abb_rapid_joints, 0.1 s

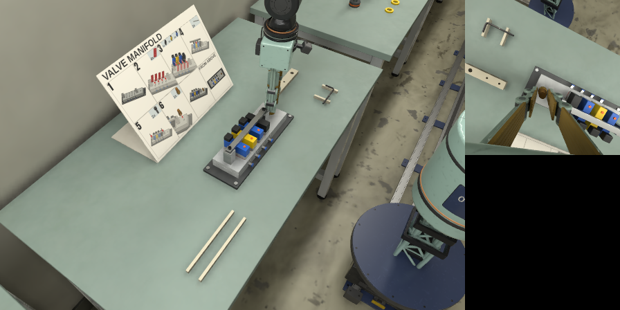R joints 74 34 118 0 29 -2, 210 -640 968, 0 0 -100, 95 31 0, 30. Torso joints 151. Camera 969 -280 1733, -52 -35 -78, -56 83 0
MoveAbsJ [74.3,33.6,117.5,0.1,28.7,-2.4], vmax, fine, tool0;
g_MoveTo 29.7;
Set_torso [151.5];

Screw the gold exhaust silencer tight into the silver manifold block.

MoveAbsJ [74.3,33.6,117.4,0.2,28.8,-23.6], vmax, fine, tool0;
